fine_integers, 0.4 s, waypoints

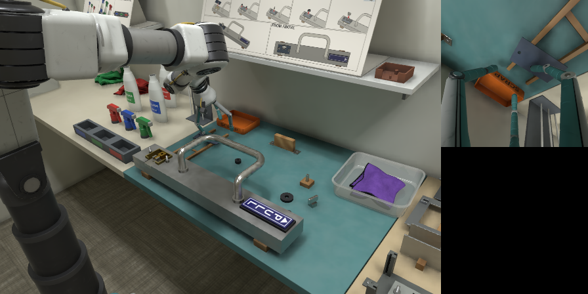R 709 54 41, 39 -1 -92, -13 99 -7, 87, tips 0 -50 200, 42 25 199, -43 25 199. Base. Camera -146 -763 672, 61 59 -52, 66 -75 -8
70864,5448,4109,-1926,27313,-590,8664,0,-5032,19962,4196,2470,19947,-4346,2505,19915,0,0,0

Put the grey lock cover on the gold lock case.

69107,5441,4095,-1947,27320,-602,9011,0,-5052,19963,4642,2580,19956,-4371,2520,19899,-2,6,-3
